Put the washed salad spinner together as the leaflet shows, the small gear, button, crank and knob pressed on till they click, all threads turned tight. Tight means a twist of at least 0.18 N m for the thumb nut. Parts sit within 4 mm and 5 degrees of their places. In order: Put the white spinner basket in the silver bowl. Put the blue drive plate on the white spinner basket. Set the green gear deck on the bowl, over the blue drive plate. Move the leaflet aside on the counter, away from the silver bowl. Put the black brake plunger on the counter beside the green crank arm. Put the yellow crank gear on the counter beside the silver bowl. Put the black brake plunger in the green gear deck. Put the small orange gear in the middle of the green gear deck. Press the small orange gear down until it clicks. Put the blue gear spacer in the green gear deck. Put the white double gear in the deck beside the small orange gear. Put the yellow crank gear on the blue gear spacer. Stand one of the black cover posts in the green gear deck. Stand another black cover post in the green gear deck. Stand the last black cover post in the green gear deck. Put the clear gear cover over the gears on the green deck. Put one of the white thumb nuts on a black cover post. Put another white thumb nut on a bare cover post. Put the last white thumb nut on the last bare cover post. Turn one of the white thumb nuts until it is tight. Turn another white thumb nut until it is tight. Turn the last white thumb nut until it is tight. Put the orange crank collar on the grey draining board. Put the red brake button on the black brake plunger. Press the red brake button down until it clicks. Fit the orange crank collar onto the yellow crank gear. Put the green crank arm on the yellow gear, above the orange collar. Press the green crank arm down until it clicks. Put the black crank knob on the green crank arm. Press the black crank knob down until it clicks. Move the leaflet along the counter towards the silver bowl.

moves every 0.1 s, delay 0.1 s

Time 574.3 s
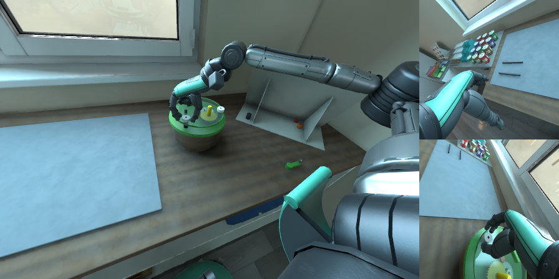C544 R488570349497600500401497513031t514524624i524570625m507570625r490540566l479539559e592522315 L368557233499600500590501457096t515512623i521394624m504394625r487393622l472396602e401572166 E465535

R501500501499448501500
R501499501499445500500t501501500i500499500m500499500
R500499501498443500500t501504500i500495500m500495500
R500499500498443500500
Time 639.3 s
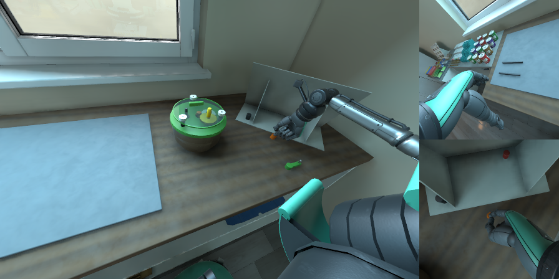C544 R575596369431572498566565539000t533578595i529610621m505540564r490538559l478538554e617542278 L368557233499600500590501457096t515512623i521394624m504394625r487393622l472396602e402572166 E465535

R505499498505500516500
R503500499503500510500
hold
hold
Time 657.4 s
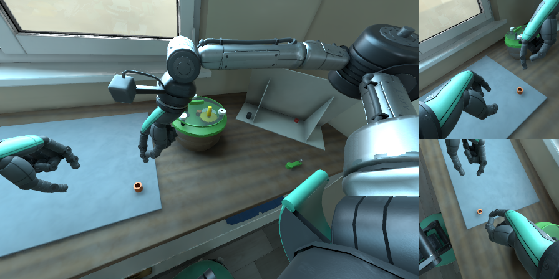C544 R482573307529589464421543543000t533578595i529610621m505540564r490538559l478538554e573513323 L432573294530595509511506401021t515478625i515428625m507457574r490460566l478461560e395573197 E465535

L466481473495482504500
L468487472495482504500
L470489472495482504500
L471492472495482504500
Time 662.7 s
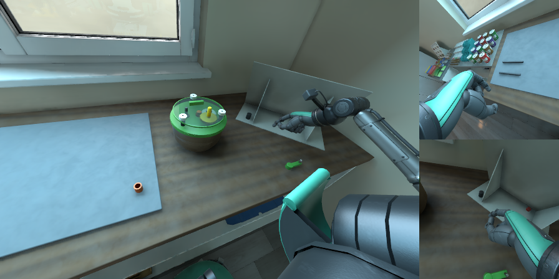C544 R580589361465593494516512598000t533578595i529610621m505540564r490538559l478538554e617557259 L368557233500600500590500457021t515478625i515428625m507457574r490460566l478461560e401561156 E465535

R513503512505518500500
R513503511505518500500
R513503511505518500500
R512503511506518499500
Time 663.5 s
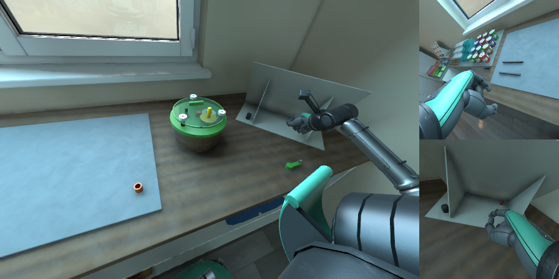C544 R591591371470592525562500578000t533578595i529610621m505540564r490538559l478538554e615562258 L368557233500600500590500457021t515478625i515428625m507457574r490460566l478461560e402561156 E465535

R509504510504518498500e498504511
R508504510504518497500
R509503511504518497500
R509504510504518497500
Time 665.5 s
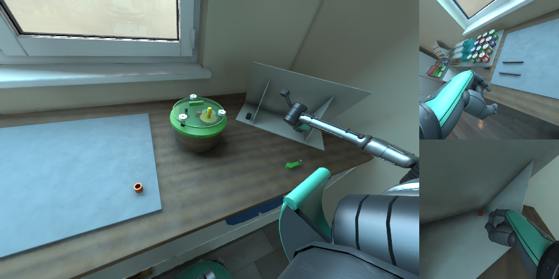C544 R607601395503587548596483524000t533578595i529610621m505540564r490538559l478538554e613544288 L368557233500600500590500457021t515478625i515428625m507457574r490460566l478461560e402561156 E465535

R512508524
R511507517
R510506511
R508506506500501499500
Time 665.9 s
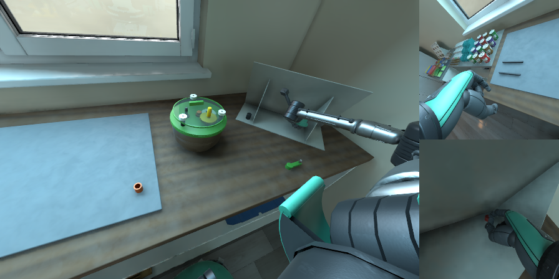C544 R611605405503587548596484524000t533578595i529610621m505540564r490538559l478538554e608537298 L368557233500600500590500457021t515478625i515428625m507457574r490460566l478461560e402561156 E465535

R504503503
R501501501
R501500500
hold
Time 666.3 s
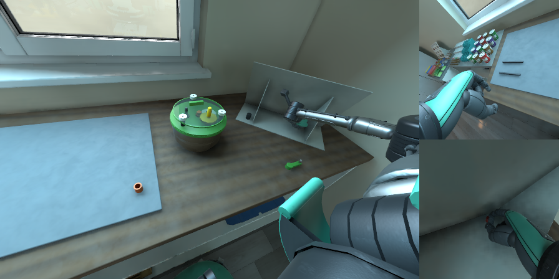C544 R613607407504587548596483523000t533578595i529610621m505540564r490538559l478538554e607537301 L368557233500600500590500457021t515478625i515428625m507457574r490460566l478461560e402561156 E465535

hold
R500501500
R500502499
R499501498
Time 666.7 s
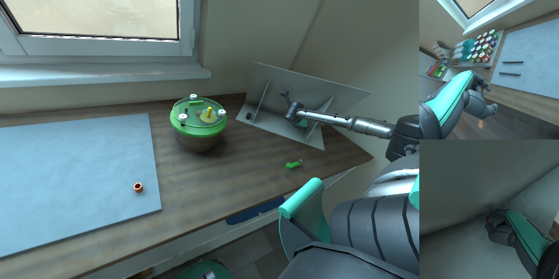C544 R614607407504587548596483523000t533578595i529610621m505540564r490538559l478538554e607537301 L368557233500600500590500457021t515478625i515428625m507457574r490460566l478461560e401561156 E465535

R498500497
R497500496i500499501e503498498
R495500494e503498497
R494499492e504499496
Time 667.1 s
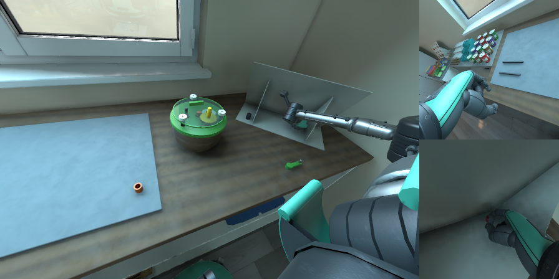C544 R612608406504587548596483523000t533578595i529611621m505540564r490538559l478538554e607537301 L368557233500600500590500457021t515478625i515428625m507457574r490460566l478461560e401561156 E465535

R493499491e505500495
R493500491e504499494
R493500492
R495499495i500500499
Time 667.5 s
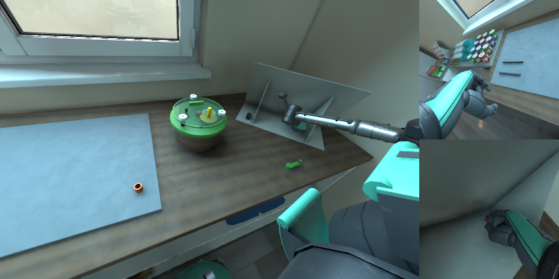C544 R610608402504587548596483523000t533578595i529610622m505540564r490538559l478538554e608536298 L368557233500600500590500457021t515478625i515428625m507457574r490460566l478461560e402561156 E465535

hold
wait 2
Ri500500501
R500500499
R498500497
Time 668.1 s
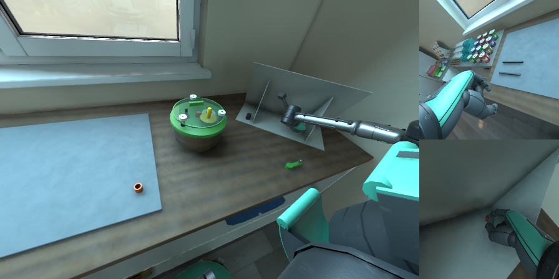C544 R609608401504587548596483523000t533578595i529610621m505540564r490538559l478538554e609536298 L368557233500600500590500457021t515478625i515428625m507457574r490460566l478461560e402561156 E465535

R495500493
R492500490i499500500
R490500488
R489500486
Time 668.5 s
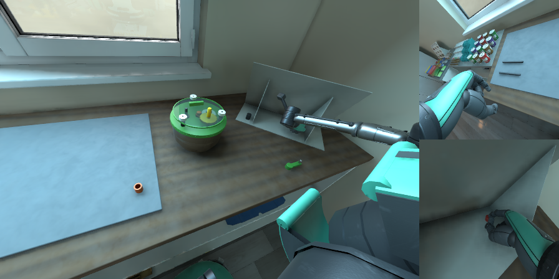C544 R607608398504587548596483523000t533578595i529610622m505540564r490538559l478538554e610537296 L368557233500600500590500457021t515478625i515428625m507457574r490460566l478461560e402561156 E465535

R488500484
R487500483
R486500483
R487500483i500499500
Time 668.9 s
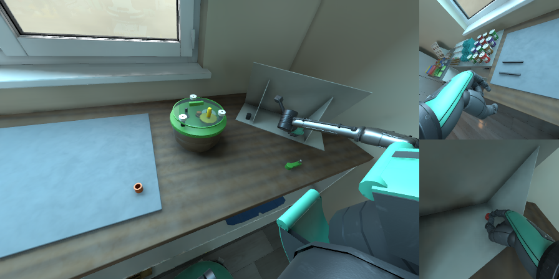C544 R602608392504587548596483523000t533578595i529611621m505540564r490538559l478538554e612537293 L368557233500600500590500457021t515478625i515428625m507457574r490460566l478461560e402561156 E465535

R487500483
R487500484
R488500485
R490500488
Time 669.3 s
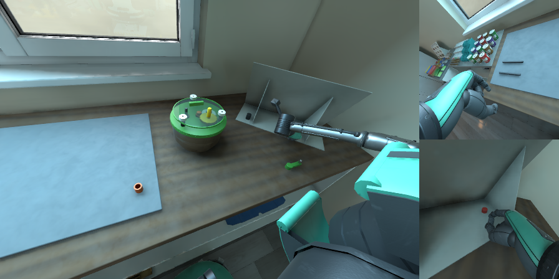C544 R596608385504587548596483523000t533578595i528610621m505540564r490538559l478538554e613537290 L368557233500600500590500457021t515478625i515428625m507457574r490460566l478461560e402561156 E465535

R493500490
R495500493
R496500495
hold
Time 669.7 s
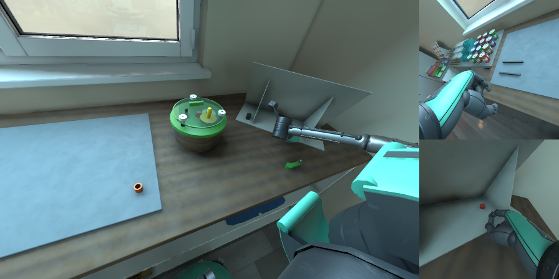C544 R593608381504587548596483523000t533578595i528610621m505540564r490538559l478538554e614537289 L368557233500600500590500457021t515478625i515428625m507457574r490460566l478461560e402561156 E465535

R499500499
hold
hold
R504498504
R508496510
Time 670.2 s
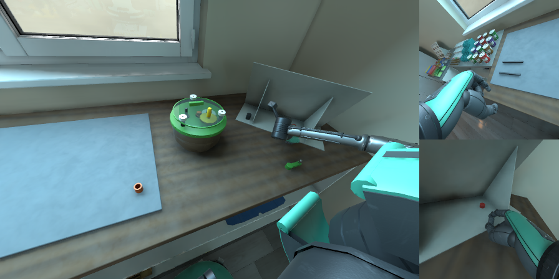C544 R592608380504588548596483523000t533578595i528610621m505540564r490538559l478538554e614537289 L368557233500600500590500457021t515478625i515428625m507457574r490460566l478461560e402561156 E465535

R511495515
R513495518
R516496520
R517497523
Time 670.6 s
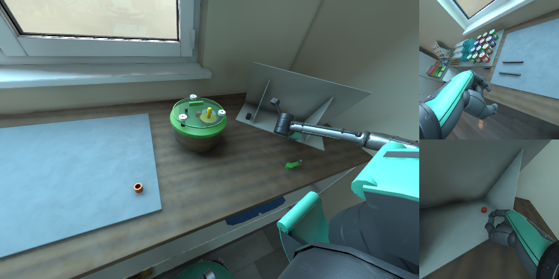C544 R597607386504588548596483523000t533578595i528610621m505540564r490538559l478538554e613536290 L368557233500600500590500457021t515478625i515428625m507457574r490460566l478461560e402561156 E465535

R517498522
R515500519
R510503513
R506506507
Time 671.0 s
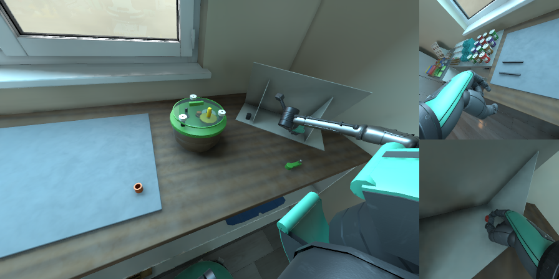C544 R603606394504588548596483524000t533578595i528610621m505540564r490538559l478538554e611536294 L368557233500600500590500457021t515478625i515428625m507457574r490460566l478461560e402561156 E465535

R503506503
R501505501
hold
hold
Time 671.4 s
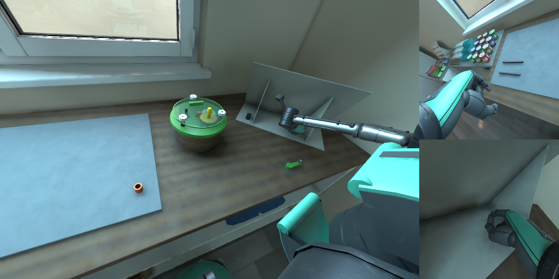C544 R605608397504588548596483523000t533578595i529610621m505540564r490538559l478538554e610536296 L368557233500600500590500457021t515478625i515428625m507457574r490460566l478461560e402561156 E465535

hold
R499501498
R498501496i500499501
R496501494
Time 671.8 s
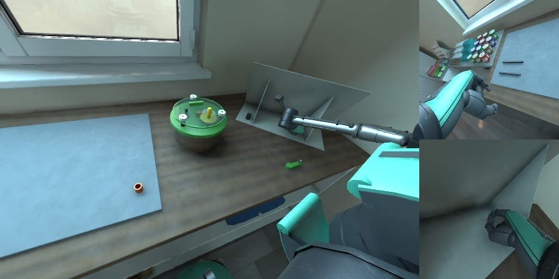C544 R605609396504587548596483523000t533578595i529611621m505540564r490538559l478538554e610536296 L368557233500600500590500457021t515478625i515428625m507457574r490460566l478461560e402561156 E465535

R494501491i499497501
R491500489
R490500487i498496501
R489500487e503503492
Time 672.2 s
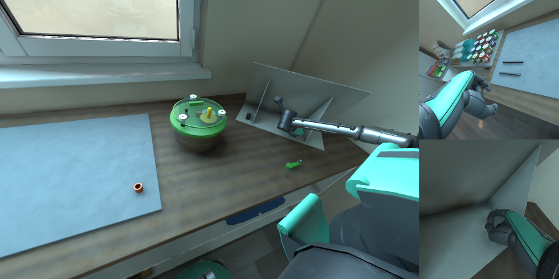C544 R602609393504587548596482523000t533578595i530611621m505540564r490538559l478538554e611536294 L368557233500600500590500457021t515478625i515428625m507457574r490460566l478461560e402561156 E465535

R489501486i498497501
R489501486
R490501485
R490501486
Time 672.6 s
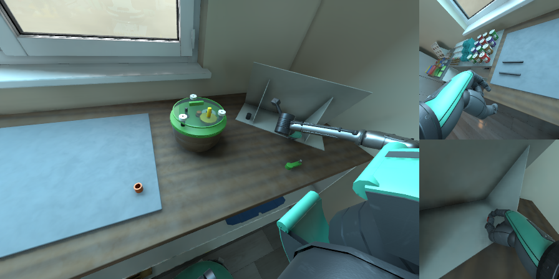C544 R598608387504587549596482523000t533578595i529611621m505540564r490538559l478538554e613537292 L368557233500600500590500457021t515478625i515428625m507457574r490460566l478461560e402561156 E465535

R491500488i498497502
R492500491i498496502
R494501493
R496501494i498497501
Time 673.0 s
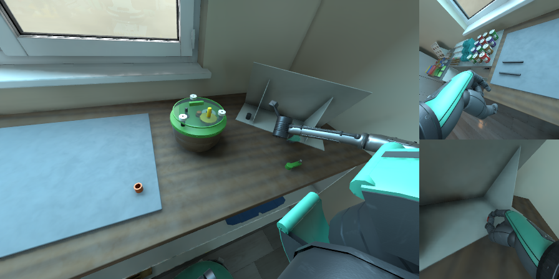C544 R594608382504587548596482523000t533578595i529611621m505540564r490538559l478538554e614537290 L368557233500600500590500457021t515478625i515428625m507457574r490460566l478461560e402561156 E465535

R497501496i498497501
hold
Ri498496501
hold
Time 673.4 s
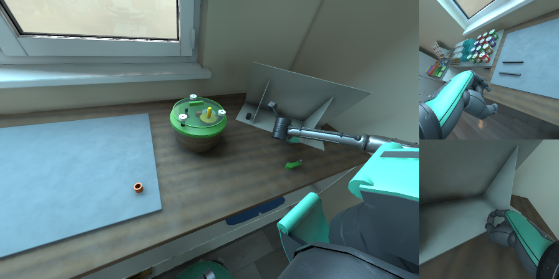C544 R593608381504587549596482523000t533578595i529611621m505540564r490538559l478538554e614536289 L368557233500600500590500457021t515478625i515428625m507457574r490460566l478461560e402561156 E465535

hold
R500496500i498496502
R500491500
R500485500
R500480500i501501499
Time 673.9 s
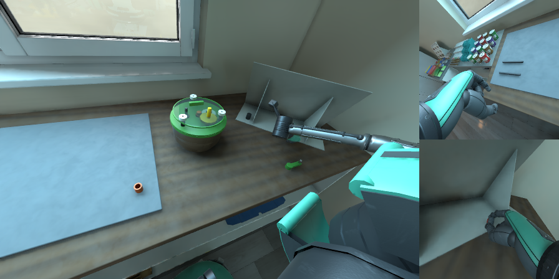C544 R593606380504588548596483523000t533578595i527607623m505540564r490538559l478538554e614536288 L368557233500600500590500457021t515478625i515428625m507457574r490460566l478461560e402561156 E465535

R500479500i502503499
R501482500
R500490500i501502499
hold
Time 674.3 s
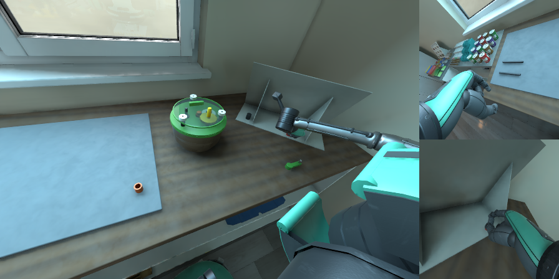C544 R593598380504588548596483523000t533578595i529610622m505540564r490538559l478538554e615536286 L368557233500600500590500457021t515478625i515428625m507457574r490460566l478461560e402561156 E465535

R500500500
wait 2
Rt499493508i499500501m500499505
Rt497473523i498498502m500499523r500500501l501500501
Rt490438532i496497503m500526553r500501504l501500502
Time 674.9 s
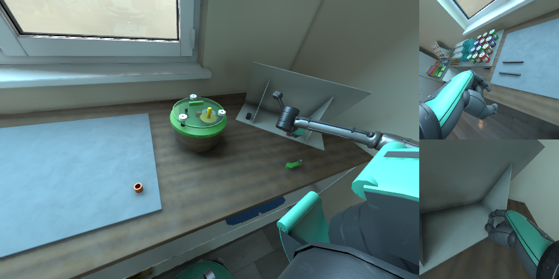C544 R593598380504588548596483523000t533575598i528610622m505540566r490538559l478538554e616536285 L368557233500600500590500457021t515478625i515428625m507457574r490460566l478461560e402561156 E465535

Rt485424522i496496502m501559555r500500503
Rt485436507m501559537r500502505l501501504
Rt490461496m501541510r500501504
Rm500520500
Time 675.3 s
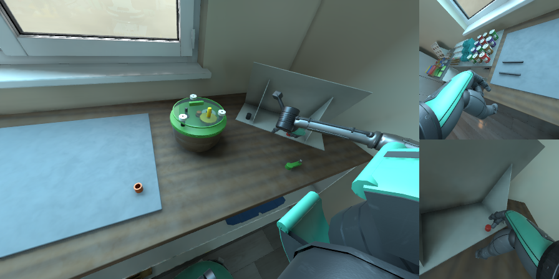C544 R593598380504588548596483523086t518499626i524606624m506593626r490539563l479538557e616536285 L368557233500600500590500457021t515478625i515428625m507457574r490460566l478461560e402561156 E465535

hold
Rm500506500r500501501l500500501
hold
hold
hold
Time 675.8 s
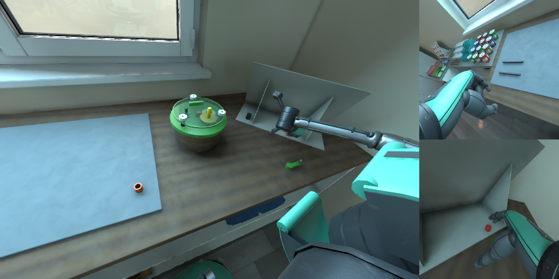C544 R593598380504588548596483523096t515488623i524606624m506606625r490540566l479539560e616536285 L368557233500600500590500457021t515478625i515428625m507457574r490460566l478461560e402561156 E465535

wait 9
R505494502498498500500t500510502i500490502m500495500
R510490503496497500500t500516502i500485502m500489500e503504492
R512489504492495500500t500516501i500485501m500488500
R511492505488492500500t500511500i500489500m500488500
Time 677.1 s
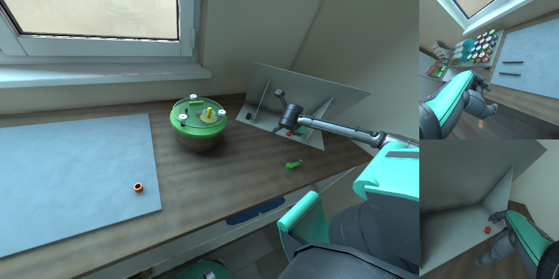C544 R595596381503589546595483526089t515495625i524598626m506602625r490540566l479539560e616537284 L368557233500600500590500457021t515478625i515428625m507457574r490460566l478461560e402561156 E465535

R511494505486491499500t500510500i500490500m500488500
R510495505486490498500t500512500i500489500m500488500
R509495505485490497500t500513500i500489500m500488500
R509495505485491497500t500510500i500489500m500488500
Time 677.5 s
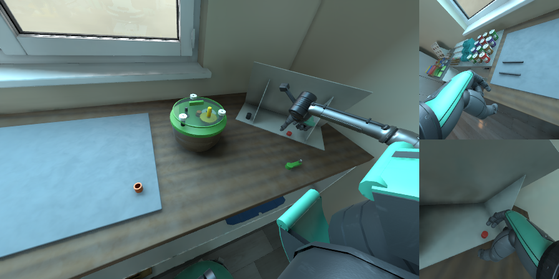C544 R599594382500596529591488540059t515510625i524583626m506586625r490540566l479539560e616536283 L368557233500600500590500457021t515478625i515428625m507457574r490460566l478461560e401561156 E465535

R510496505486491497500t500508500i500495500m500489500
R512496505487491496500t500502500i500495500m500495500
R513498505491493497500t500503500m500496500
R513500504495496498500t500503499i500495499m500498499l500500499
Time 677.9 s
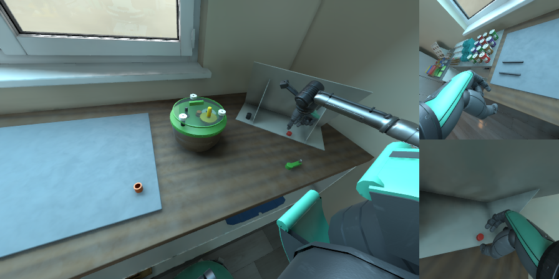C544 R604592384502600509584494554037t515521625i524574626m506573625r490540566l479539560e615535286 L368557233500600500590500457021t515478625i515428625m507457574r490460566l478461560e401561156 E465535

R508500503t500501500i500499500m500498500l501500500
R503499501
hold
hold
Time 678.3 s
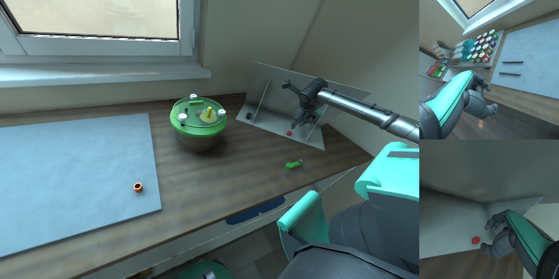C544 R607592385503600504582495557034t515522625i524571626m506571625r490540566l479539560e615535287 L368557233500600500590500457021t515478625i515428625m507457574r490460566l478461560e401561156 E465535

R499507501
R499514502
R498521503
R498524503
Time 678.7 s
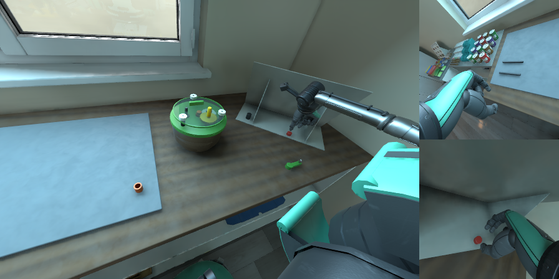C544 R607596385504600504582495557034t515522625i524571626m506571625r490540566l479539560e614535288 L368557233500600500590500457021t515478625i515428625m507457574r490460566l478461560e401561156 E465535

R498522502
R499518500
R499512500
R500507500
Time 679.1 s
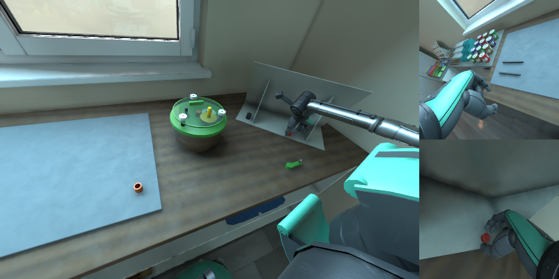C544 R606605386504600504582495557034t515522625i524571626m506571625r490540566l479539560e613535291 L368557233500600500590500457021t515478625i515428625m507457574r490460566l478461560e401561156 E465535

hold
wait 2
R501502499
R500500499t500503500i500496500m500497500
Rt500505500i500494500m500495500
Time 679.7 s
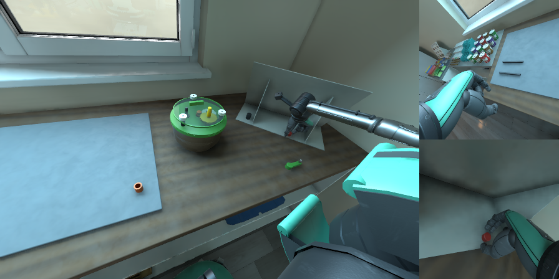C544 R606605386503600505582495557034t515523625i524571626m506571625r490540566l479539560e613535291 L368557233500600500590500457021t515478625i515428625m507457574r490460566l478461560e402561156 E465535

Ri500494500m500495500
Rt500505500i500494500m500495500
Rt500505500i500494500m500495500
Rt500505500i500494500m500495500
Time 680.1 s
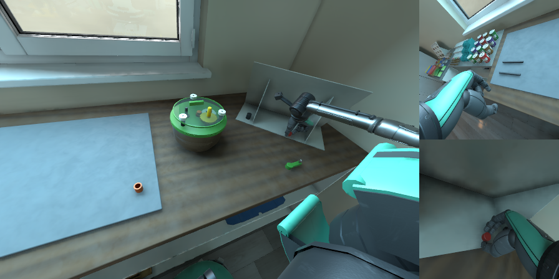C544 R606605386503600505582495557022t515527625i524564626m506565625r490540566l479539560e613534291 L368557233500600500590500457021t515478625i515428625m507457574r490460566l478461560e402561156 E465535

Rt500505500i500493500m500495500
Rt500501500i500493500m500495500
Rt500504499i499497499m500498499
Rt500510497i498496498m500497498r500500498l500501498
